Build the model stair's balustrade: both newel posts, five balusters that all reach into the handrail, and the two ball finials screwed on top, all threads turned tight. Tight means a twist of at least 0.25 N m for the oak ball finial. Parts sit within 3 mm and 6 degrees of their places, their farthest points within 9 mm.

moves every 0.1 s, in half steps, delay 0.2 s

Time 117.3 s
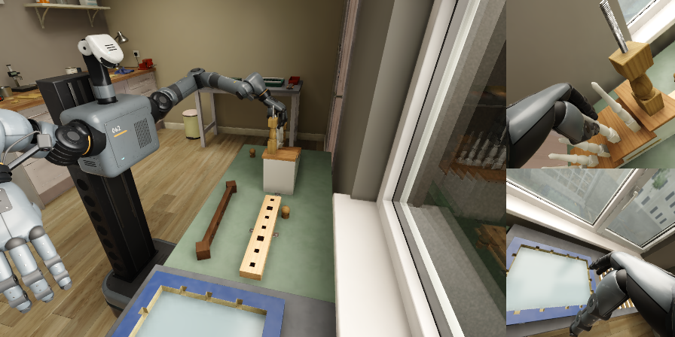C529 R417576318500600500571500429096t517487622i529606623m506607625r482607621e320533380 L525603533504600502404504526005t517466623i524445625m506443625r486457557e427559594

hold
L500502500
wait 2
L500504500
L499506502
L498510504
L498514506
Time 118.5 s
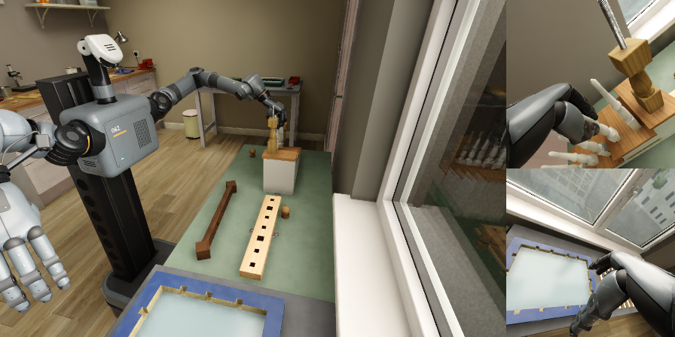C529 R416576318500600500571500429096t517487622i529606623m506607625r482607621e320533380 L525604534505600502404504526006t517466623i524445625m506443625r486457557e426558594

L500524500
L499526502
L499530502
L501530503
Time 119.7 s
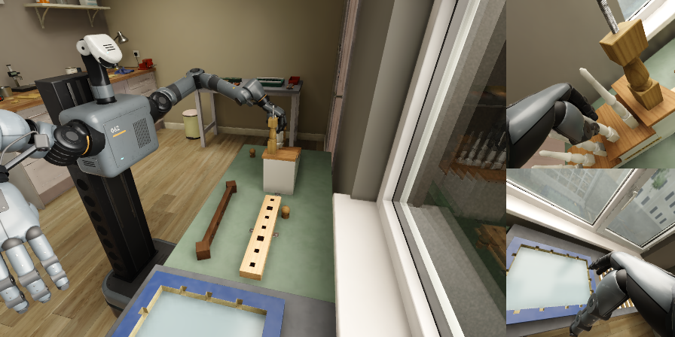C529 R416576317500600500571500429096t517487622i529606623m506607625r482607621e320532380 L524609534506600502404506526005t517466623i524446624m506442625r486457557e426560594

L504506502
hold
L499506502
hold
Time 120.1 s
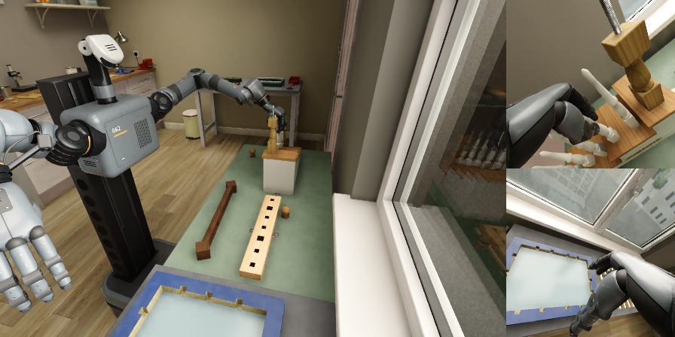C529 R416576318500600500571500429096t517487622i529606623m506607625r482607621e320533380 L525609534506600502404505526006t517466623i524446624m506442625r486457557e426559594

L499506502501500503500t500495498i500502499m500504498
L499502502t500499500i500501500m500501500
Lt500501500i500499500m500499500
L500500500499500502500t500502500i500498500m500498500
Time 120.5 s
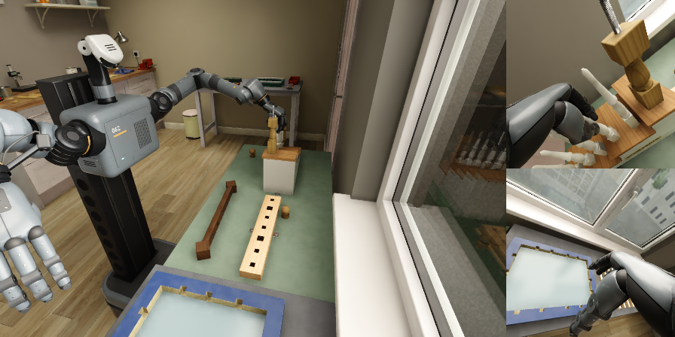C529 R416576318500600500571500429096t517487622i529606623m506607625r482607621e320533380 L525609534505600502404504526006t517467623i524446624m506442625r486457557e426559594

L500500500t500502500i500497500m500497500
L502498501t500503500i500497500m500497500
Lt500507500i501488500m500491499r500501503
L500496500t500508500i501487500r500502506
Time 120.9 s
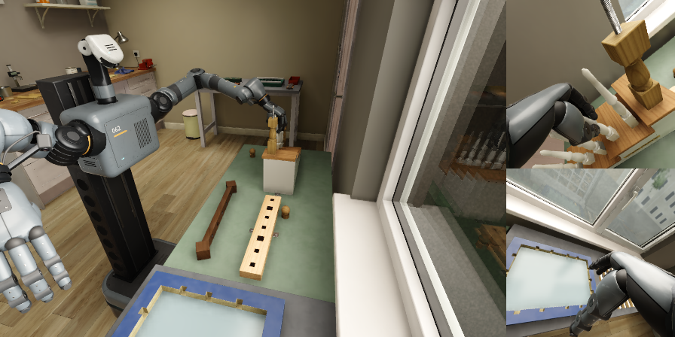C529 R417576318500600500571500429096t517487622i529606623m506607625r482607621e320533380 L525609534504600502404503526012t517469623i524443624m506439625r486457557e426559594

Lt500505501m500494500r500502507
Lr500501506
Lr500500504
R500498500 L500498500
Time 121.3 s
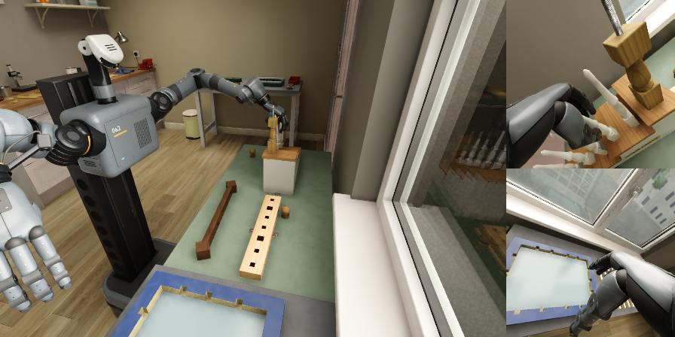C529 R417576318500600500571500429096t517487622i529606623m506607625r482607621e320533380 L525609534504600502404503526029t517476624i526431624m506431625r487460564e426559594

R500492500e500490500 L500492500e500490500
R500480500e500478500 L500480500r500500501e500478500
R500468500e500466500 L500468500e500468500
R500458500e500460500 L500458500e500460500
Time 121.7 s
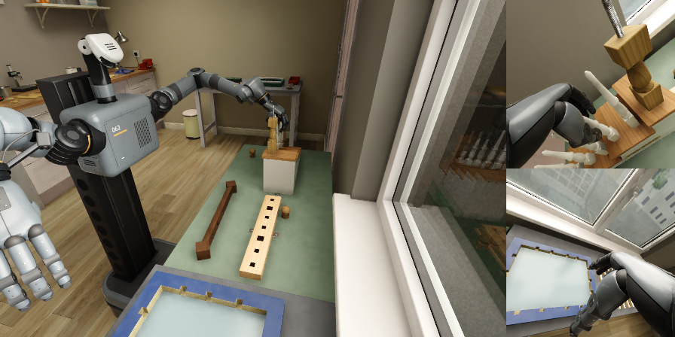C529 R417573318500600500571500429096t517487622i529606623m506607625r482607621e320530380 L525606534504600502404503526029t517476624i526431624m506431625r487459566e426557594

R500450500e500458500 L500450500e500456500
R500448500e500460500 L500448500e500456500
R498456499e500460500 L500456500e500460500
R498462499e500460500 L500460500e500460500
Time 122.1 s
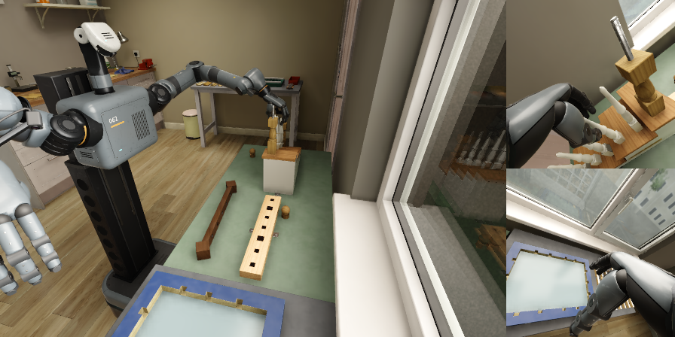C529 R417564318500600500571500429096t517487622i529606623m506607625r482607621e320522380 L525596534504600502404503526029t517476624i526431624m506431625r487459567e426548594

R499462502e500460500 L500462500e500460500
R499458502e500460500 L500458500e500460500
R500460500e500460500 L500460500e500460500
R500460500e500460500 L500460500e500460500
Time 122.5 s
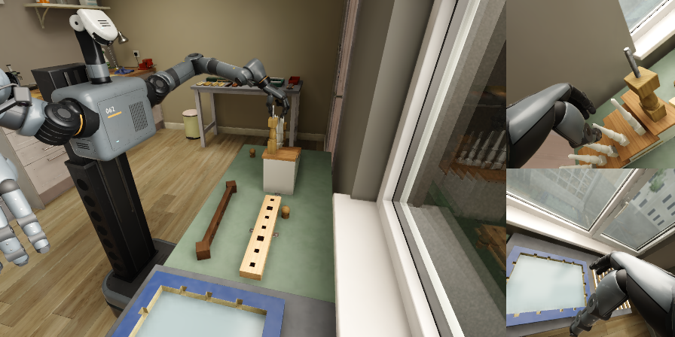C529 R417554318500600500571500429096t517487622i529606623m506607625r482607621e320513380 L525586534504600502404503526029t517476624i526431624m506431625r487459567e426539594

R500462500e500460500 L500462500e499460502
R500462500e500460500 L500462500e499460502
R500462500e500460500 L498462499e500460500
R500458500e500460500 L498460499e500460500
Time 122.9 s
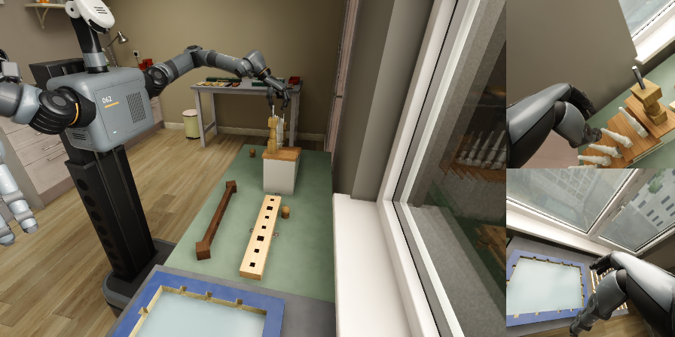C529 R417546318500600500571500429096t517487622i529606623m506607625r482607621e320504380 L525579534504600502404503526029t517476624i526431624m506431625r487459567e426531594

R500458500e500460500 L499458502e500460500
R500462500e500460500 L500460500e500460500
R500464500e500460500 L500462500e500460500
R500464500e500460500 L500464500e500460500
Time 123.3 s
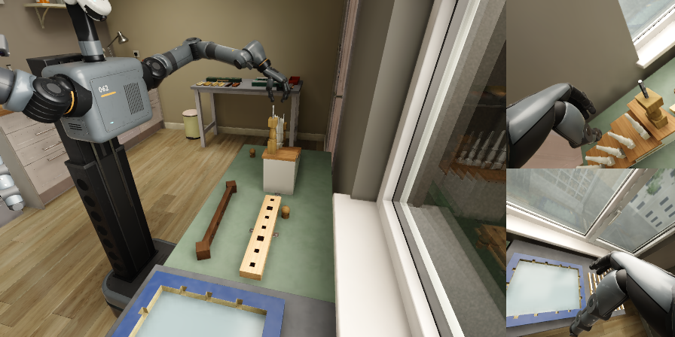C529 R417538318500600500571500429096t517487622i529606623m506607625r482607621e320496380 L525570534504600502404503526029t517476624i526431624m506431625r487459567e426522594

R500470500e499458502 L500472500e500462500
R500482500e499470502 L500482500e500474500
hold
R500498500
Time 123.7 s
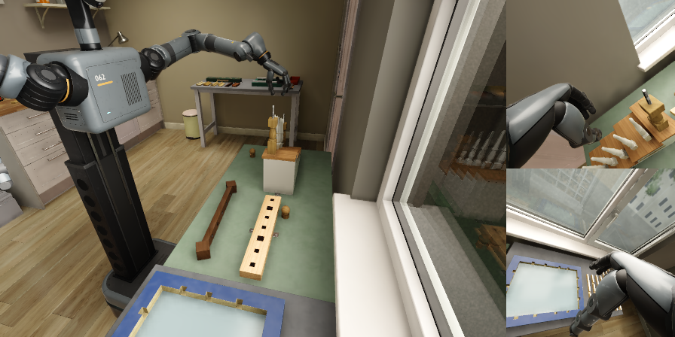C529 R417532318500600500571500429096t517487622i529606623m506607625r482607621e320488380 L525564534504600502404503526029t517476624i526431624m506431625r487459567e426514594

hold
hold
hold
R506506507t500503501i500497501m500496500r500496500 L496498494500504500500t500503500i500497501m500497500
R514514517500498500500t500509502i499491501m500491500r501491500 L495496487498508499500t500509500i501491501m500491500
